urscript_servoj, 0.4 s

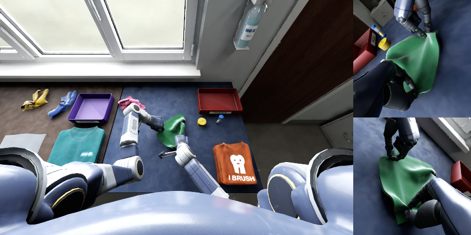R joints 7 -18 -42 92 -36 -48 42, 326 -10 27, 0 1 -100, 100 10 0, 0, tips 16 37 124, 16 53 126, 6 45 62, -10 43 56, -22 42 51. L joints -15 20 28 60 27 -87 -106, 434 118 14, 0 -1 -100, 2 100 -1, 0, tips 16 -45 121, 17 -60 123, 6 -44 65, -9 -40 58, -21 -40 53. Torso joints 693. Base. Head 0 60. Camera 97 0 777, 50 0 -87, 0 -100 0
servoj([0.1266, -0.3168, -0.7410, 1.6113, -0.6302, -0.8456, 0.7272]) # right
rq_move(255) # right
set_thumb([0.016, 0.037, 0.124]) # right
set_index([0.016, 0.053, 0.126]) # right
set_middle([0.006, 0.045, 0.062]) # right
set_ring([-0.010, 0.043, 0.056]) # right
set_little([-0.022, 0.042, 0.051]) # right
servoj([-0.2547, 0.3456, 0.4804, 1.0448, 0.4773, -1.5166, -1.8478]) # left
rq_move(255) # left
set_thumb([0.016, -0.045, 0.121]) # left
set_index([0.017, -0.060, 0.123]) # left
set_middle([0.006, -0.044, 0.065]) # left
set_ring([-0.009, -0.040, 0.058]) # left
set_little([-0.021, -0.040, 0.053]) # left
set_torso([0.693])
set_base([0.000, 0.000, 0.0000])
set_head([0.0011, 1.0505])

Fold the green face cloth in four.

servoj([0.1264, -0.3163, -0.7405, 1.6128, -0.6273, -0.8482, 0.7238]) # right
set_thumb([0.021, 0.079, 0.100]) # right
set_index([0.027, 0.009, 0.095]) # right
set_middle([0.006, 0.045, 0.063]) # right
set_little([-0.021, 0.041, 0.052]) # right
servoj([-0.2545, 0.3440, 0.4787, 1.0477, 0.4697, -1.5154, -1.8441]) # left
set_thumb([0.021, -0.077, 0.101]) # left
set_index([0.023, -0.025, 0.104]) # left
set_middle([0.006, -0.045, 0.063]) # left
set_ring([-0.010, -0.041, 0.057]) # left
set_little([-0.021, -0.042, 0.051]) # left
set_base([0.000, 0.000, -0.0001])
